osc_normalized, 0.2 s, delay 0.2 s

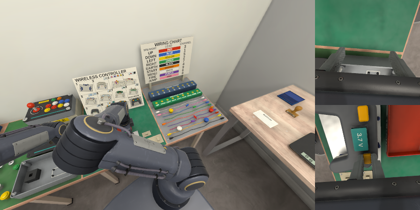R 421 -113 878, 0 0 -100, 97 -25 0, 15. L 474 143 882, 0 -1 -100, -97 25 0, 90. Base. Camera 36 -46 1526, 53 -40 -75, -60 -80 0

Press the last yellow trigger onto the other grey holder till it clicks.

[-0.005, 0.002, -0.059, 0.000, 0.000, 0.000, 0.88, -0.002, 0.001, 0.001, 0.000, 0.000, 0.000, -0.64, 0.000, 0.000, 0.000]
